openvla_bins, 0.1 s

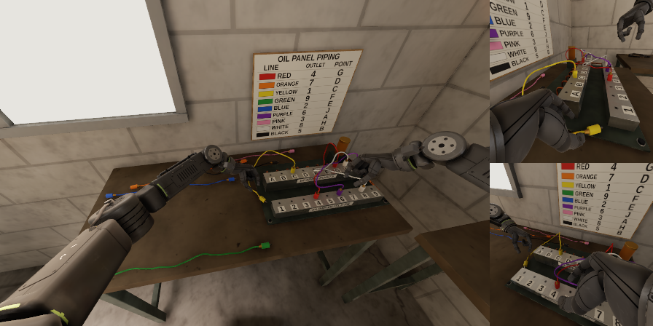R 323 47 532, -53 76 37, -19 -53 82, 17, tips 13 18 104, 13 60 106, 5 36 62, -8 34 55, -18 32 50. L 35 86 670, 45 87 19, -71 48 -52, 17, tips 13 -19 104, 13 -60 105, 5 -36 62, -8 -34 56, -18 -33 50. Base. Head 0 42. Camera 571, 0 -74 -67

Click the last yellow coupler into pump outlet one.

128 128 128 128 128 128 55 128 128 128 128 128 128 128 128 128 128 128 128 128 128 128 128 128 128 127 128 128 52 128 128 128 128 128 128 128 128 128 128 128 128 128 128 128 128 128 128 128 128
